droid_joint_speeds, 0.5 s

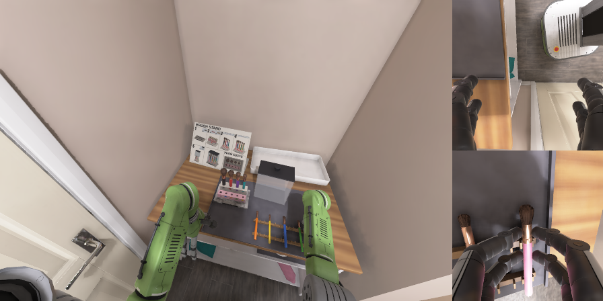R joints 17 -19 73 40 18 -112 118, 460 -398 852, -5 -31 -95, -16 -94 31, 11, tips 19 -14 146, 18 13 147, -18 13 147, -18 -14 147. L joints -11 -56 95 78 118 153 116, 365 130 987, 3 -5 -100, -98 20 -4, 126, tips 18 74 147, 18 -74 147, -18 -74 147, -18 74 147. Torso joints 747. Base. Camera 118 5 1606, 78 5 -62, 6 -100 0

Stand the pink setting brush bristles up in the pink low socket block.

[0.00, -0.01, 0.01, 0.00, 0.01, -0.02, 0.00, 1.00, 0.000, 0.022, -0.013, 0.000, -0.033, -0.019, 0.000, -0.033, -0.019, 0.000, 0.034, -0.018, 0.00, 0.00, 0.00, 0.00, 0.00, 0.00, 0.00, 0.00, 0.000, 0.000, 0.000, 0.000, 0.000, 0.000, 0.000, 0.000, 0.000, 0.000, 0.000, 0.000, 0.000, 0.000, 0.000, 0.000]
